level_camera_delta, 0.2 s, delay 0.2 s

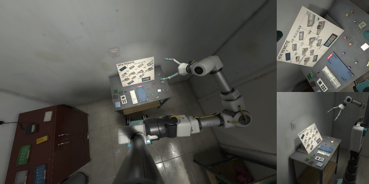R 247 662 447, -37 80 47, 29 58 -76, 175, tips 0 -96 200, 83 48 200, -83 48 200. Base. Camera 1073, -1 93 36, 100 1 0

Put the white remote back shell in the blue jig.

R454559490468518519500i500500500m500500500 B500500500
